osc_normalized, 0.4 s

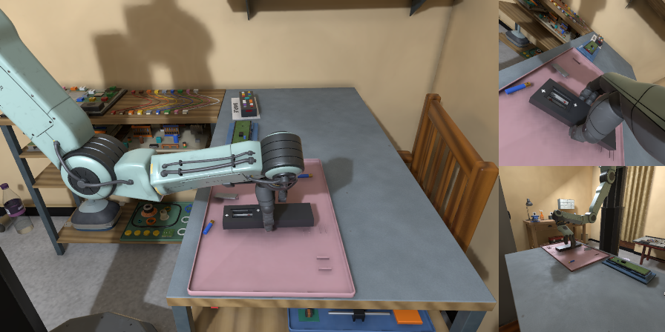R 599 -41 835, 0 2 -100, 22 98 2, 56, tips 20 18 148, 31 93 150, 8 93 149, -13 49 75. Camera 433 -659 1359, 17 84 -52, 98 -22 -3

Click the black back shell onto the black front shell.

[0.035, 0.483, 0.258, -0.004, -0.001, -0.440, 0.29, 0.001, 0.006, -0.001, -0.003, -0.010, -0.001, 0.002, -0.008, -0.001, 0.000, 0.007, -0.020]
